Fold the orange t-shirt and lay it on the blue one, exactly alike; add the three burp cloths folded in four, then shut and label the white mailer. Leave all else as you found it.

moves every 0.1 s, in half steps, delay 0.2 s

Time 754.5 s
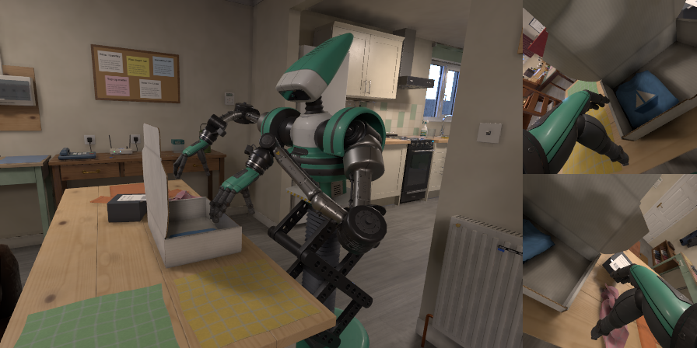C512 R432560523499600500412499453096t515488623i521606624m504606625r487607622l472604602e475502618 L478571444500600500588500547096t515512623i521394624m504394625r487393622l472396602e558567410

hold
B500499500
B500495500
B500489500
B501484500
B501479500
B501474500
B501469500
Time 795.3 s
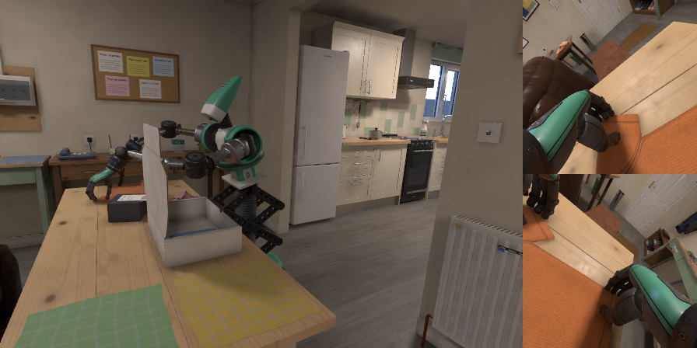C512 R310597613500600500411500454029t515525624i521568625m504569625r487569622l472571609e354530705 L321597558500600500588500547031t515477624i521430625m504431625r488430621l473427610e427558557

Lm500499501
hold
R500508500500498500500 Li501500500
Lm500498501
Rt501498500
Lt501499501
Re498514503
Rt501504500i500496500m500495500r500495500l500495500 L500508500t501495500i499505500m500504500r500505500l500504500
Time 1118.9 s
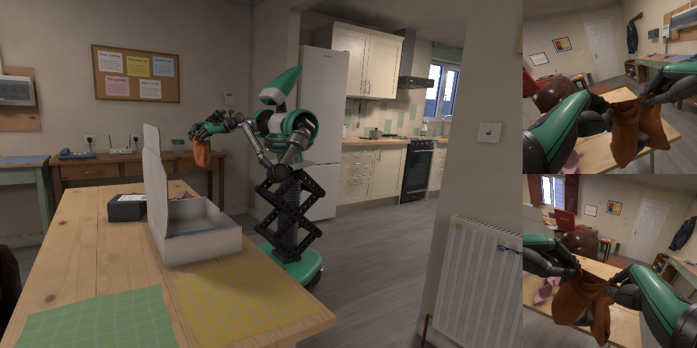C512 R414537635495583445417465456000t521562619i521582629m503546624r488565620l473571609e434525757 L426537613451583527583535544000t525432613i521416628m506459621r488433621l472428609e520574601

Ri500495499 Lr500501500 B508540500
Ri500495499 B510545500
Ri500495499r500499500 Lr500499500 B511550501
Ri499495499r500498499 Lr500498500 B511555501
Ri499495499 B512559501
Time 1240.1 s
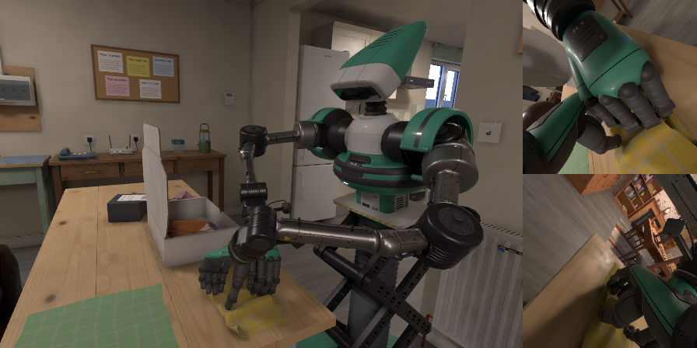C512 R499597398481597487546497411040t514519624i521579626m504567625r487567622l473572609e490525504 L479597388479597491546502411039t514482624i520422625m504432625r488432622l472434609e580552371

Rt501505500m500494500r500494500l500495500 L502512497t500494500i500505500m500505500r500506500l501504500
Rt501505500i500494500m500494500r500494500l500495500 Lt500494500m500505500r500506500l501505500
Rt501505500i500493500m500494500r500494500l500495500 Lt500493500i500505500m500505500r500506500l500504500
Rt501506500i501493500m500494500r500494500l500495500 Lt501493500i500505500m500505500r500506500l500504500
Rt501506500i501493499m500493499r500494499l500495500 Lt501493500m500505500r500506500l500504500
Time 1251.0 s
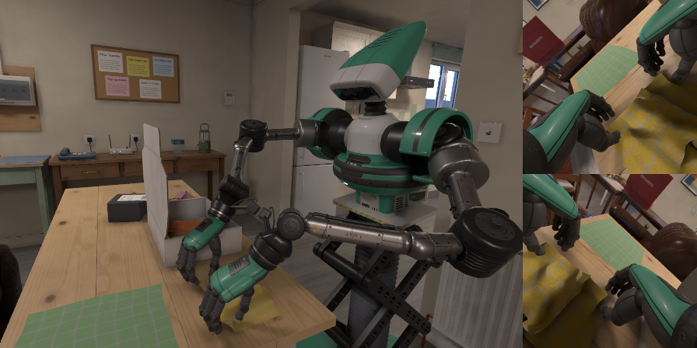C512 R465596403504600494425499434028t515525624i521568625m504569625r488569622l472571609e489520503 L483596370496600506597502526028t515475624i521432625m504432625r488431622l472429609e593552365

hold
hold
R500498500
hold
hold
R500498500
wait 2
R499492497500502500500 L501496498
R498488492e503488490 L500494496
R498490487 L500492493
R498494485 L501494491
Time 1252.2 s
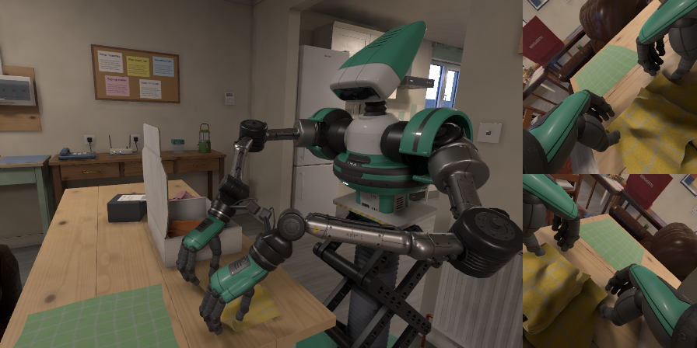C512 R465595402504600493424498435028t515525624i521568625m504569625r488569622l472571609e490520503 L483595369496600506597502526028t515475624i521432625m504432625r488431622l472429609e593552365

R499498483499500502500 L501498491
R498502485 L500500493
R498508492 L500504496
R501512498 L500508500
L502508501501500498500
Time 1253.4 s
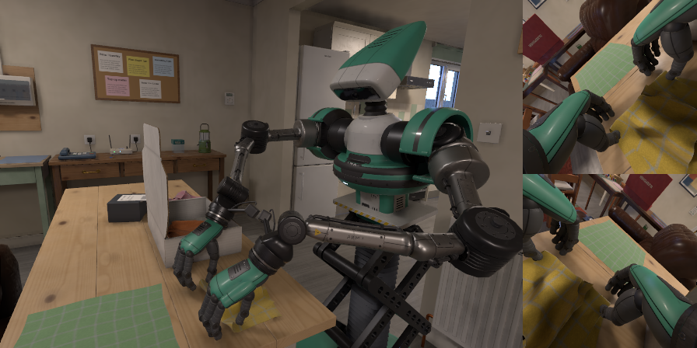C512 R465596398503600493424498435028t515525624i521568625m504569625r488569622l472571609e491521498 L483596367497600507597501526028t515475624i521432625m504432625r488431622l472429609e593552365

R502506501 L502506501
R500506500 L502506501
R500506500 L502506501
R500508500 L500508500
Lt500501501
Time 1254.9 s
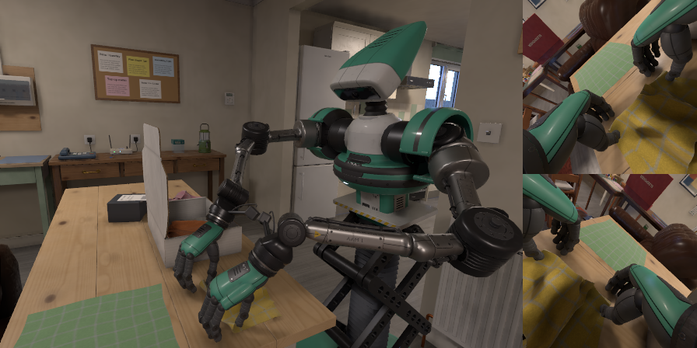C512 R465597398503600493424498435028t515526624i521568625m504569625r488569622l472571609e491522498 L483597367497600507597501526027t515474624i521432625m504432625r488431622l472429609e593552365

Rt501505500i500497501m500496501r500495500l500495500 Lt500496500i500504500m500505500r500506500l500505500
Rt501505500i500497501m500495500r500495500l500495500 Lt500496500i500504500m500505500r500506500l500505500
Rt500505500i500496501m500494500r500495500l500495500 Lt500496500i500504500m500505500r500506500l500505500
Rt500505500i500494500m500494500r500495500l500494500 Lt500495500i500505500m500505500r500506500l500506500
Rt500505500i500493500m500494500r500495500l500495500 Lt500495500m500505500r500506500l500505500
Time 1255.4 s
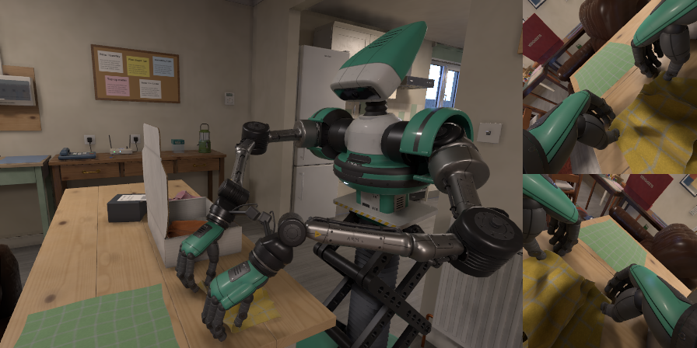C512 R465597398503600493424498435017t515531625i521564626m504562626r488561622l472563609e491522498 L483597367497600507597501526017t515471624i521438625m504440625r488440622l472437609e593552365

Rt500506499i500492499m500494499r500495500l500494500 Lt500495500i500505500m500505500r500506500l500506500
Rt500506499i500493499m500494499r500495500l500494500 Lt500494500i500505500m500505500r500506499l500506500
Rt500506500i500493500m500494500r500495500l500494500 Lt500494500i500505500m500505500r500505499l500506500
Ri500494500m501494500r500495500l501494500 Lt500494500i500506500m500505500l501506500
Rt499500500i500493499m501494500r500495500 Lt500498499i500506499m500506499r500502500
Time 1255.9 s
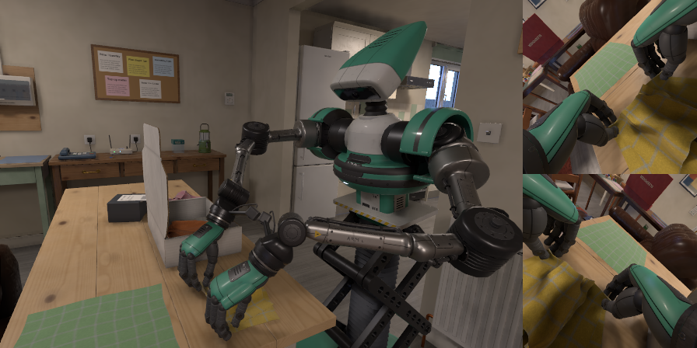C512 R465597398503600493424498435003t515537624i521555626m503554626r488554622l472555609e491522498 L483597367497600507597501526005t515466625i521444626m504447625r487449622l472445609e593552365

Rt500510497i500492497m501496498 Li500507498
Rt502525490i499485494m500492496 L500508500t500487496i499507497
Rt504538481i498479490m501489493 Lt502472490i499513495m501506496
Rt505540478i497476488m501488493 Lt505460482i498519491m501510494
Ri496476489 L502508501t505459479i498522490
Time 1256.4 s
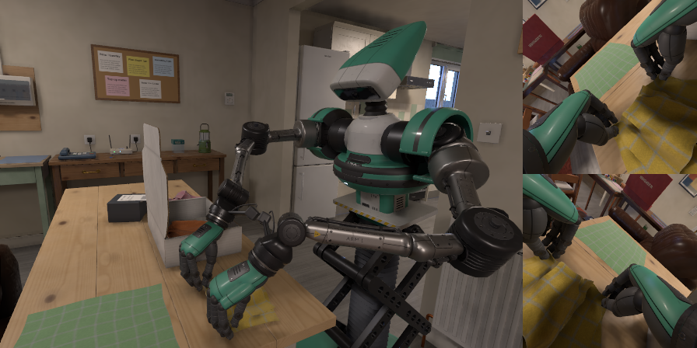C512 R465597398503600493424497435000t516539625i522553626m504550626r488548622l473549609e491522498 L483597367497600507597501526001t515466625i521449626m503451626r487453621l473451610e593552365

L500508500i497522489m502511494
hold
Li498523489
R497508501 Lt506460479m504512494
hold
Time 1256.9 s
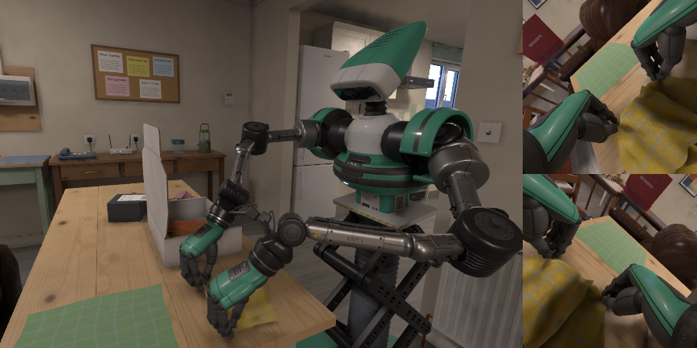C512 R465597398503600493424497435000t515541624i523553626m504549626r488547622l473549609e491522498 L483597367497600507597502526000t515462625i521447626m502450626r487453621l473451609e593552365

L500510500i497524489
R499510502
Lt505459478
Lm504513494
L500508500
hold
hold
R497508501
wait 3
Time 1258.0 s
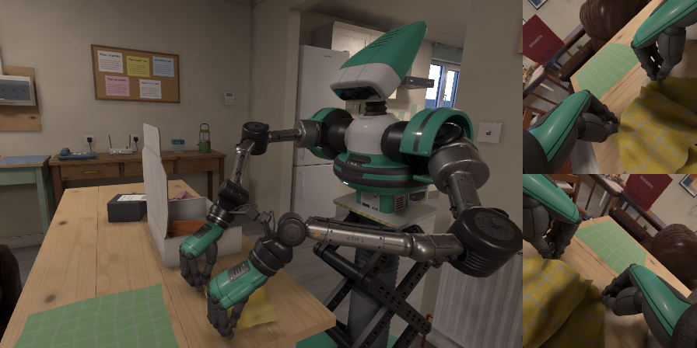C512 R465597398503600493424497435000t515541624i523553626m504549625r488547622l473549609e491522498 L483597367496600506597502526000t515462625i522448626m502451626r487453621l473451609e593552365

hold
R498500503 L501502498
R497492505503500499500 L502494497
R499482506 L503486495
R500474507 L505478496
R501472510 L507472497
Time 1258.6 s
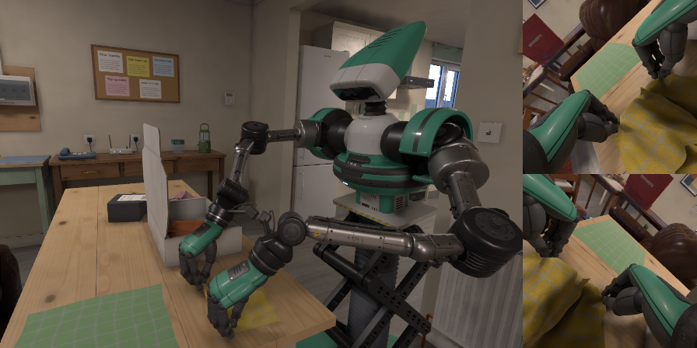C512 R464596398503600494424498435000t515542624i523553626m504549626r488547622l473549609e491521498 L483596367497600507597501526000t515462625i522449626m502451627r487453621l473451609e593552365

R501472510501502498500t505537480 L505472496
R500472512 L506472494500498500500
R500472512500502500500 L509472494
R502472513500504500500 L510472495500496500500
R502474515 L509472496
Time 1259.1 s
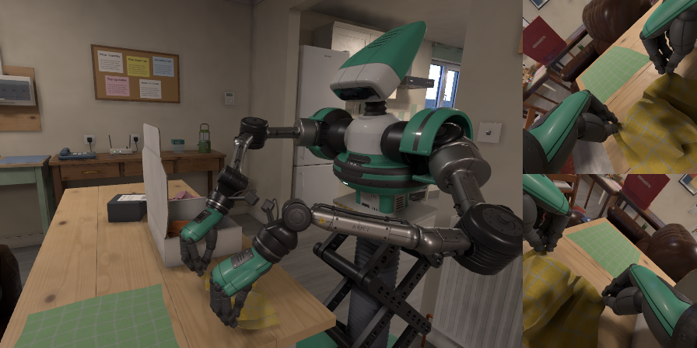C512 R464589401504600494423499436000t514542624i523553627m504550626r488547622l473549609e490518502 L485589365497600507596501526000t515462625i522449626m502451627r487453621l473451609e594550364

R503474514500504500500e497478512 L511476497500496500500
R503476514 L511478497
R503482514502502501500 L511480497500498500500
R503486511501502498500 L509484496500498500500
R503490507501502498500 L505490499
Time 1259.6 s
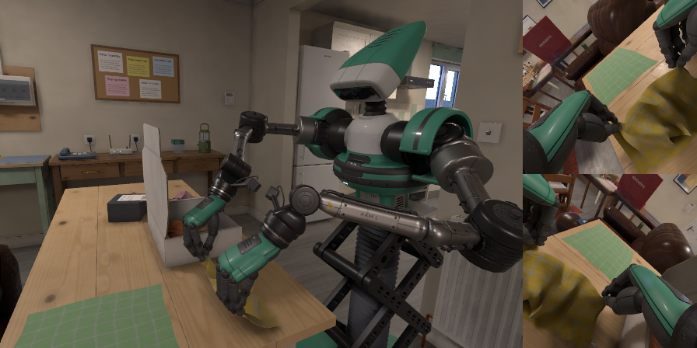C512 R465582405503600494421498438000t514543624i523553627m504550626r488547622l473549609e489513506 L487582364496600506596502529000t515462625i522449626m502451627r487453621l473451609e596548362

R501496503
hold
hold
hold
R503488507 L506488501
R506476513 L511474502500498500500
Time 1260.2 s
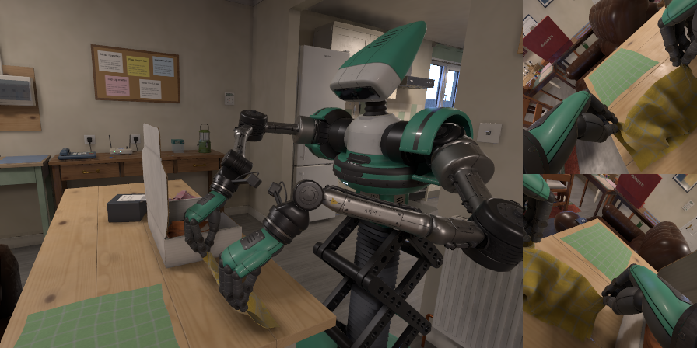C512 R466580406503600494421499439000t514543624i523553627m504550626r488547622l473549609e489511507 L488580364496600506595502530000t515462625i522449626m502451627r487453621l473451609e597547361

R510468518497502501500 L515466502
R514466520 L520466505500498500500
R515464521498502499500 L524466507
R517466522 L525468508503498499500
R522470522500502500500e500476523 L526470511503498499500
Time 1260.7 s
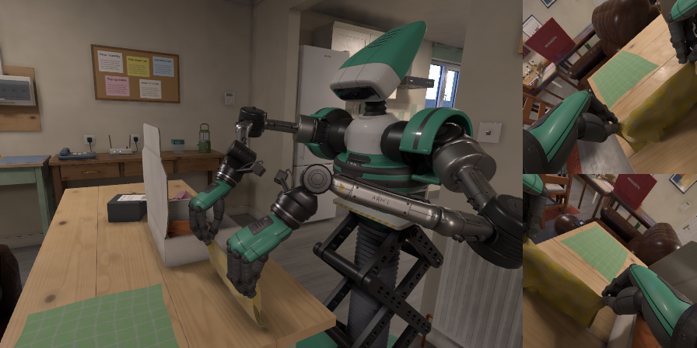C512 R468574409503600493420498440000t514543624i523553627m504550626r488547622l473549609e488508512 L491574365496600506595502531000t515462625i522449626m502451627r487453621l473451609e599545360

R526472523498502499500 L530472511500498500500
R529478522 L531476514500498500500
R531480519 L532480517501498498500
R532484520 L534484518
R534488521501500498500 L534488518e529482494
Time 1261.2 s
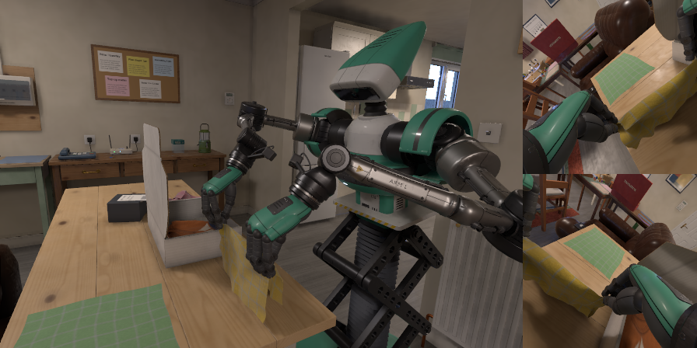C512 R475566416503600491419498441000t514543624i523553627m504550626r488547622l473549609e488504519 L500566368496600507594502534000t515462625i522449626m501451627r487453621l473451609e605542358

R534490518 L535492516501500498500
R532492517503500499500 L535492516
R530496516 L530496516501500498500
R526498516501500498500 L525496513
R515498509 L515498509501500498500
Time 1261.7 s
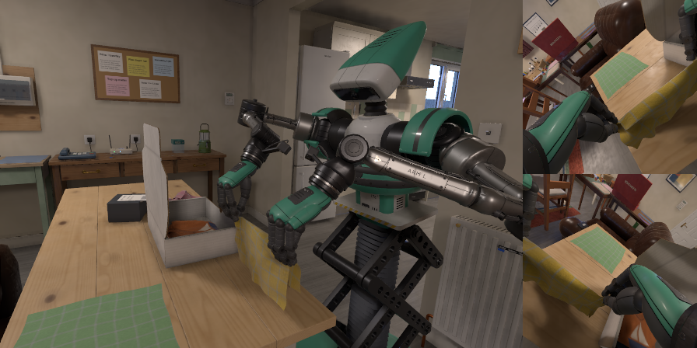C512 R484563421504600492419499441000t514543624i523553627m504550626r488547622l473549609e488501523 L509563373496600507594501534000t515462625i522449626m501451627r487453621l473451609e613538357

hold
L500500500
hold
hold
hold
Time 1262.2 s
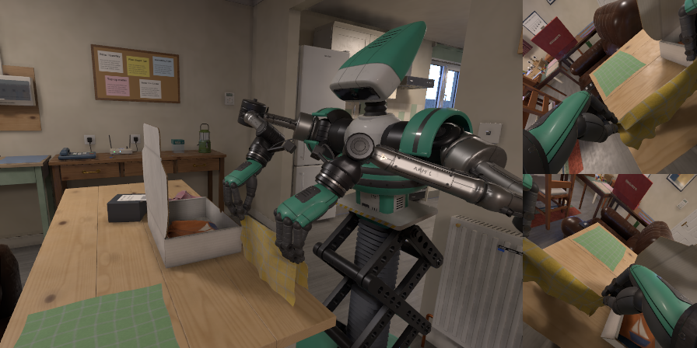C512 R487563422505600492419499441000t514543624i523553627m504550626r488547622l473549609e488501524 L512563374497600508594500534000t515462625i522449626m501451627r487453621l473451609e616536356

hold
hold
hold
hold
hold
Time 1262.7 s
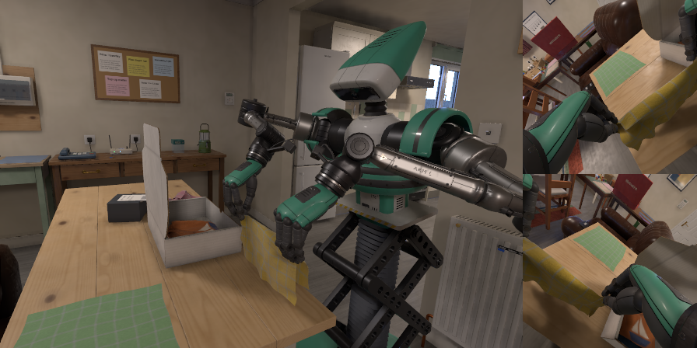C512 R487563422505600492419499441000t514543624i523553627m504550626r488547622l473549609e488501524 L512563374497600508594500534000t515462625i522449626m502451627r487453621l473451609e616536356

hold
hold
hold
R505510503501502498500e501498494 L503510502501500498500
R510520503502504497500e501500491 L509520505502498497500
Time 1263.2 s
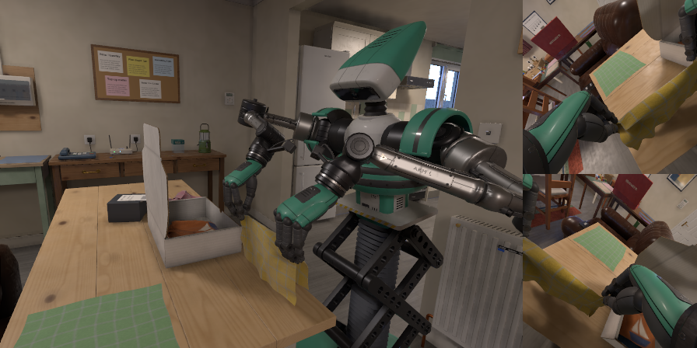C512 R487563422505600492419499441000t514543624i523553627m504550626r488547622l473549609e488501524 L512563374497600508594500534000t515462625i522449626m502451627r487453621l473451609e616536356

R508526502502504497500 L509526505502496497500
R505528503505504496500 L505528503500496496500
R500530500505504496500 L498530499500498496500
R495534497503502495500 L492532498502498497500
R488534493503500495500 L487534494503498495500
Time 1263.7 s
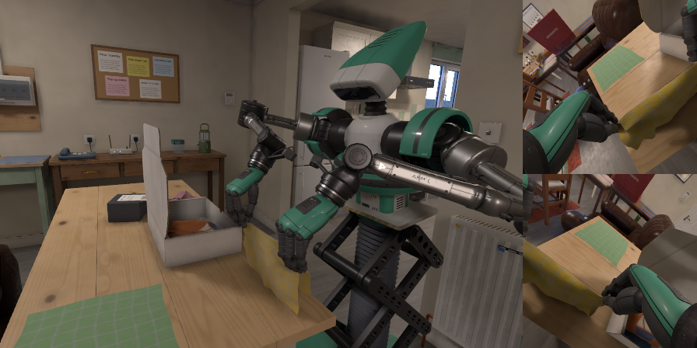C512 R488569423508600495417503444000t514543624i523553627m504550626r488547622l473549609e488502522 L513569375500600509593497536000t515462625i522449626m501451627r487453621l473451609e617537357

R480532490503500495500 L483534490501500494500
R477532488503500495500 L478532487501500494500
R475532487502500497500e501510479 L475532487500500496500
R473532486502500497500e500510484 L473530486500500496500
R472528485 L473528483
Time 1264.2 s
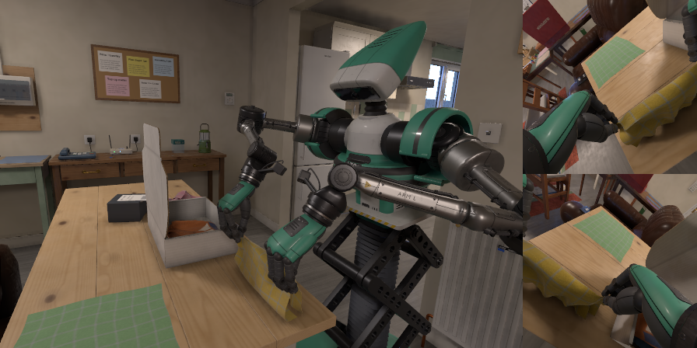C512 R484578420513599498417509445000t514543624i523553627m504550626r488547622l473549609e487507519 L509578373505599511592491537000t515462625i522449626m501450627r487453621l473451609e612542358

R472528485501500498500 L470528484501500498500
R470526484501500498500 L470526484501500498500
R470526484501500498500 L472526485501500498500
R472524485501500498500 L473526483501500498500
R474522484501500498500 L473522483
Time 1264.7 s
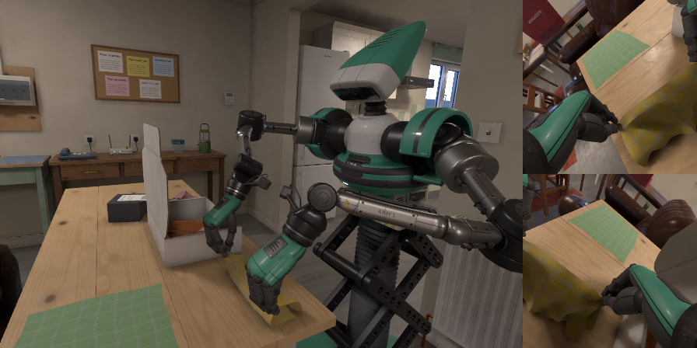C512 R476586416515599500418513445000t514543624i523553627m504550626r488547622l473549609e487512514 L501586369508599513592488536000t515462625i522449626m501450627r487453621l473451609e604546360

R473520486 L473518486498500499500
R475518487 L475518487
R477514488 L478516487500500500500
R478510489 L479512488
R483510490 L482508491
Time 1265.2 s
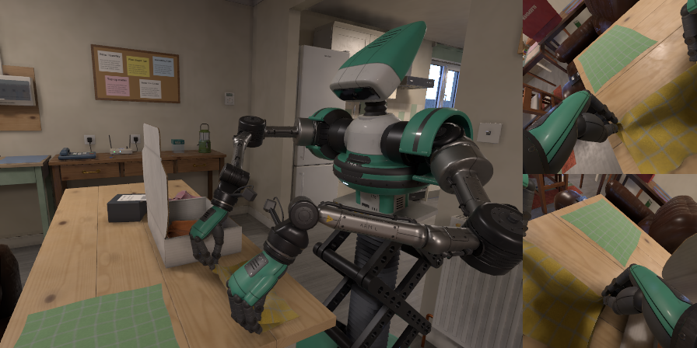C512 R469592413517599501418514445000t514543624i523553627m504550626r488547622l473549609e488517509 L494592365510599513592486536000t515462625i522449626m501450627r487453621l473451609e597549363

R489506495 L490504494
Re500496496
hold
hold
R500498500 L500500500t505459478
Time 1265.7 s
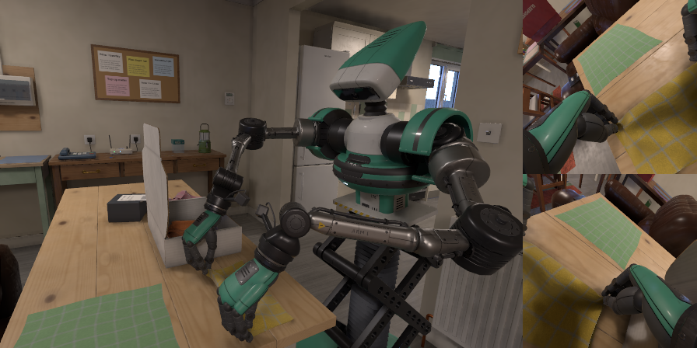C512 R465594411516599500418514445000t514543624i523553627m504550626r488547622l473549609e489518506 L490594363510599513592486536000t515462625i522449626m501450627r487453621l473451609e593550364

R498498499t504524487i497486494m500496496r499505500l498505501 L498500499t504470486i498513494m503506495r499494501l499495500
R497498498t501500497i498502498m500510499r499513501l498512501 L497498498t501494496i499494500m502491498r499486501l497483501
R497498498t501483500i499514499m500516500r499522500l499521500 L497496498t500513499i499484499m501484499r500476502l499475501
R497496498t501479501i499516499m501514500r500518500l500519500 L497496498t500517500i499483500m501482499r500483500l500483500
R497494498t501479502i499516499m501514500r501510499l501511499 L497496498i499485499m501485500r501490499
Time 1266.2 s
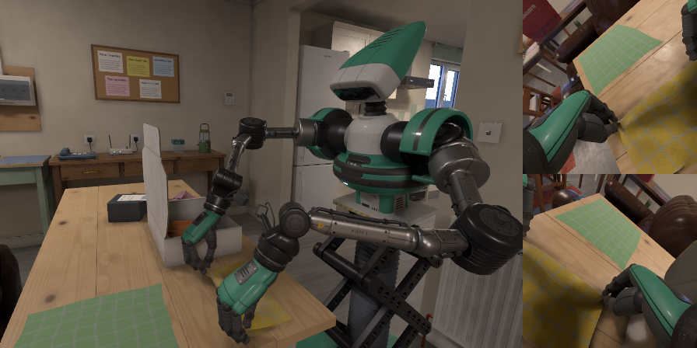C512 R465594410516599500418514445000t514543622i522556626m504554624r487555622l471556610e489518506 L490594363510599513592486536000t515460624i522445626m503445626r487445622l471442610e593550364

R497492498t500491501i500507500m500507500r501504500l501505499 L497494498t500508501i500493500m501493500r501497498l501498499
R497492498i500501500 L497492498t500501500i500499500m500499500
R498490499t500501500r500501500 L498488499m500501500r500499500
R500486500 L499484502i500501500
R502478501 L502476501
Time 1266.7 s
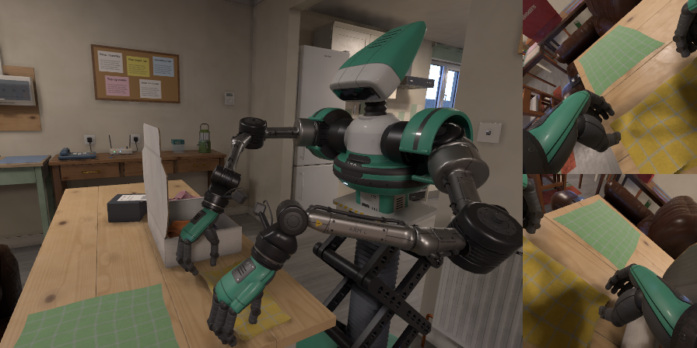C512 R464592410516599500418514445033t515522624i521571625m504570625r488570622l472572609e489518505 L489593362510599513592486536032t515477625i521430626m504430625r488430621l472428610e592550364

R505470503 L505470503
R509460505 L507460504e503482490
R509456505 L509456505
R505470503 L507470504
hold
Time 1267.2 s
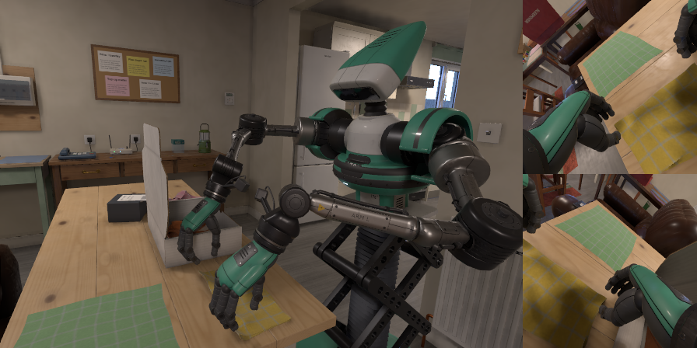C512 R465584410516599500418513445032t515523624i521570625m504570625r487570622l472572609e488515507 L490584363509599513592487536031t515476624i521430626m504430625r487430622l472428610e592547363

hold
hold
hold
R507496500t500499500i500501500m500501500r500501500l500501500 L500496500500506500500t500501500i500499500m500499500r500499500l500499500
R514496499502502501500 L497494501499512502500
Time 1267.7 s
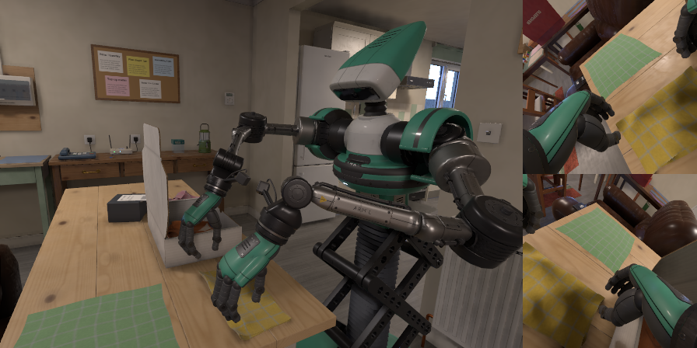C512 R465582411516599500418514445032t515523624i521570625m504570625r487570622l472572609e488513508 L490582363510599513592486536031t515476624i521430626m504430625r487430622l472428610e592546362

R517496499501502503500r500501500e502488497 L496494502499516502500
R519498500 L496494502499518502500
R519496500499502502500 L495492504499520502500
R519496500501502503500 L495494504498520503500
R519496500500500504500 L495494504498520503500
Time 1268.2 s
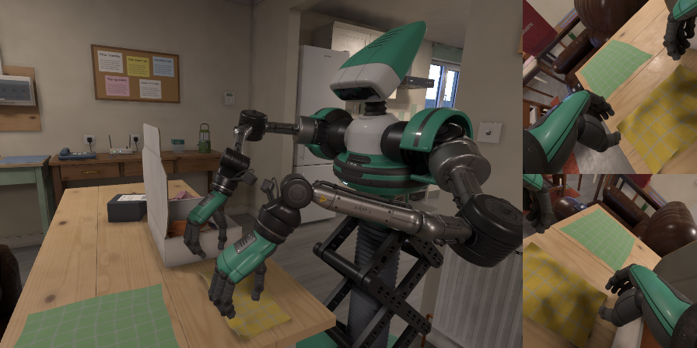C512 R469582410515599500417513446033t515523624i521571625m504571625r487571622l472573609e489511507 L489581363510599511596488524033t515477624i521429626m504429625r487429622l472427610e592545362

R521498496 L494496506499522502500
R521498496501502503500 L493494508499524502500
R523498497501502503500 L493496508498524503500
R523498497501502503500 L495496509498524503500
R524498496500502504500 L495496509498526503500
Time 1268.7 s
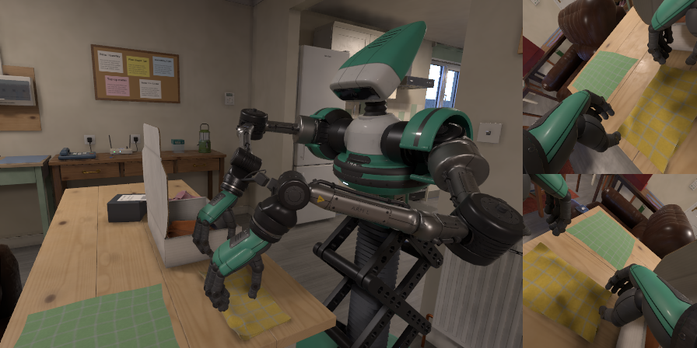C512 R475581409512599500416510447034t515523624i521571625m504571625r487571622l472573609e489510507 L488580365510599507599490503033t515477624i521429626m504429625r487429622l472427610e590545362

R522498495500502504500 L494496510500526504500
R522500495 L493496512500528504500
R523500493501502503500 L493498512498528503500
R523498493500502504500e506490487 L493498512498528503500
R521498492500502504500 L494500513498528503500
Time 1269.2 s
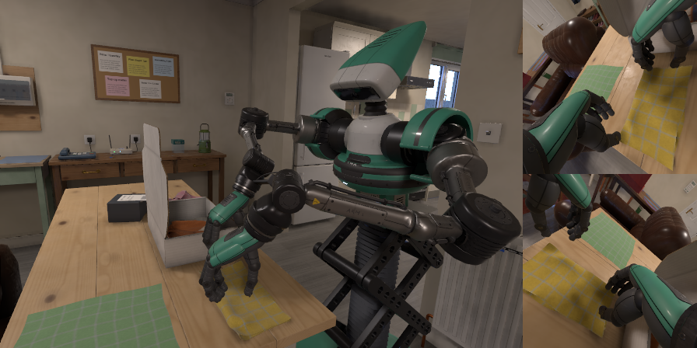C512 R481581408509600500415507448034t515523624i521571625m504571625r487571622l472573609e489509505 L486579367507600503597493478033t515477624i521429626m504429625r487429622l472427610e588545363

R521500492500502504500 L493500515501528503500
R521502492 L492502516501528503500
R522502490501502503500 L491502518501528503500
R521504489500502504500 L493502519501528503500
R519504488500502504500 L493504519501528503500
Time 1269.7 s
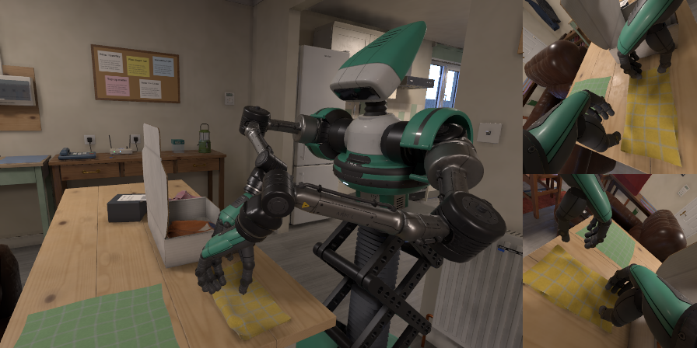C512 R486581406505600500414504450034t515523624i521571625m504571625r487571622l472573609e491508501 L484579371505600501588496453033t515477624i521429626m504429625r487429622l472427610e583545365

R521506489501502503500 L492506521500528504500
R519506488501502503500 L492508521501528503500
R517508487500502504500 L491508523501528503500
R516508489 L489508522501526503500
R517508491499502502500 L489510522501524503500
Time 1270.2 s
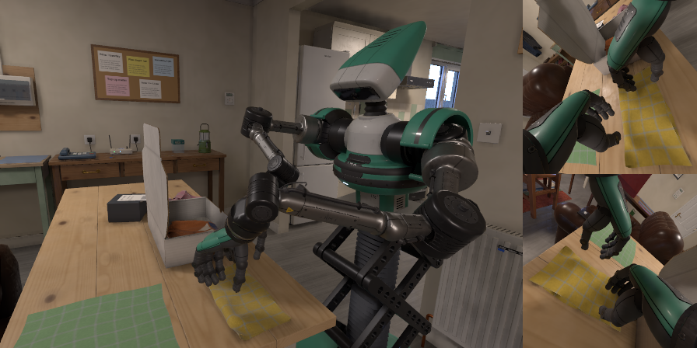C512 R491583402502600500412501452034t515523624i521571625m504571625r487571622l472573609e493509495 L481581377502600501572499431033t515477624i521429626m504429625r487429622l472427610e578546368

R515508490499502502500e510500480 L491510523501524503500
R513510489501502503500 L494512522501522503500
R512512491501502503500 L492514521501520503500
R511518493 L491520523502516501500
R509522494 L492528525500512500500
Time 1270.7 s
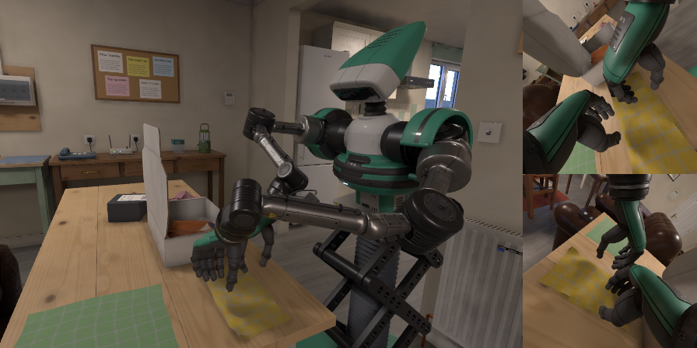C512 R495585399499600500411499454034t515523624i521571625m504571625r487571622l472573609e495510490 L479584383500600501555501417033t515477624i521429626m504429625r487429622l472427610e571546372

R506526494 L493532519500508500500
R505526496 L497534510500506500500e493504508
R503530499 L500532504e498504503
R502530501 L502528501e501506505
R500518500 L500518500e502506504
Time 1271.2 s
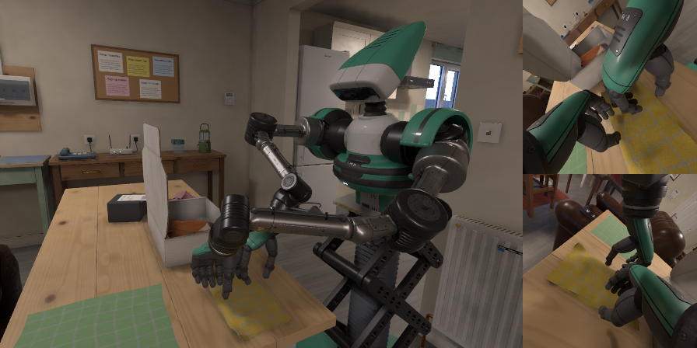C512 R497592398499600500411499454034t515523624i521571625m504571625r487571622l472573609e497514487 L477592387500600501547501412033t515477624i521429626m504429625r487429622l472427610e567547376

R500504500
hold
hold
L502498501
hold
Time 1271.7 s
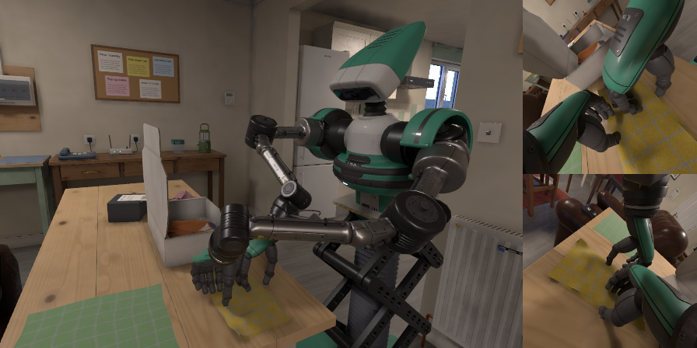C512 R497595398499600500411499454034t515523624i521571625m504571625r487571622l472573609e497516487 L477596388500600501547501412033t515477624i521429626m504429625r487429622l472427610e567548377

R500500500 L500500500
R498504499 L500504500
R498506499 L500506500
R498506499 L502506501
R498506499 L502504501
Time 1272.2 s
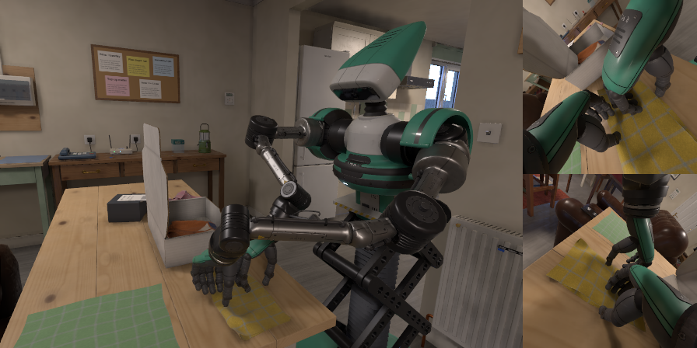C512 R497596398499600500411499454034t515523624i521571625m504571625r487571622l472573609e497516487 L477596388500600501547501412033t515477624i521429626m504429625r487429622l472427610e567549377

R498506499 L500506500
R500506500 L500506500
R500506500 L500506500
R500508500
R500508500500500500500
